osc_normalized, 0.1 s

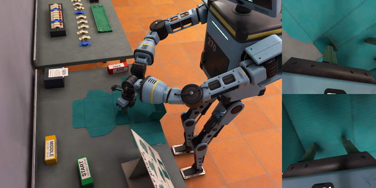R 477 -48 816, 0 14 -99, 100 -3 0, 80. L 584 68 848, 15 0 -99, -78 -61 -12, 0. Base. Camera 753 934 1876, -20 -68 -71, -97 23 6

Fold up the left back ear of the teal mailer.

[0.000, 0.000, 0.000, 0.000, 0.000, 0.000, -0.46, 0.002, -0.009, -0.035, 0.038, -0.012, -0.207, 1.00, 0.000, 0.000, 0.000]
